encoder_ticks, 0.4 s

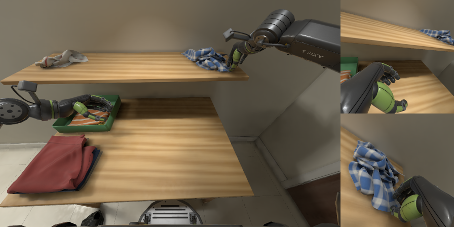R joints 120 48 -106 90 -111 64 -123, 623 -279 379, 25 -3 -97, 95 -16 25, 16, tips 15 31 124, 21 62 126, 4 62 125, -12 62 121, -27 65 110. L joints 113 93 -111 122 117 -36 34, 416 251 287, 0 -79 -61, -100 0 0, 51, tips 15 -14 124, 21 -80 126, 4 -80 125, -13 -80 122, -28 -83 109. Torso joints 393. Base. Head 0 46. Camera 102 1 604, 70 0 -72, 0 -100 0
3418,2599,838,3072,781,2777,650,16,15,31,124,21,62,126,4,62,125,-12,62,121,-27,65,110,3336,3106,779,3431,3378,1642,2431,51,15,-14,124,21,-80,126,4,-80,125,-13,-80,122,-28,-83,109,393,0,0,2048,2047,2570

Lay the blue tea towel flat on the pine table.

3411,2584,849,3021,837,2767,567,57,14,3,124,21,77,126,4,76,125,-12,74,121,-27,78,110,3336,3106,780,3431,3378,1642,2431,52,15,-13,124,21,-80,126,4,-80,125,-13,-80,122,-28,-82,109,393,0,0,2048,2047,2570
